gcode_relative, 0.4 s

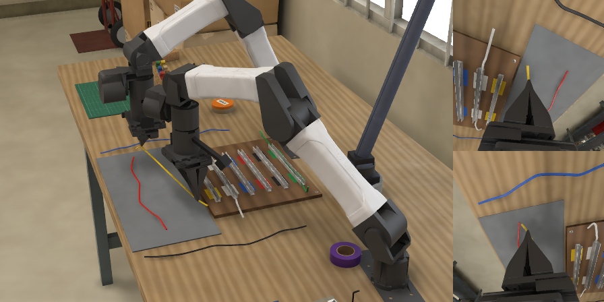R 440 -301 46, 2 -6 -100, -100 -9 -1, 0. L 358 -17 44, 2 1 -100, 96 28 2, 0. Camera 591 1335 862, -19 -87 -46, -97 23 -2

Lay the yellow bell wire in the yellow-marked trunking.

T1 G91 G1 X-10.8 Y-1.5 Z3.2 A0.0 B0.2 C0.0 S0.5
T2 G91 G1 X-4.4 Y0.3 Z1.0 A0.1 B0.1 C-0.9 S0.0
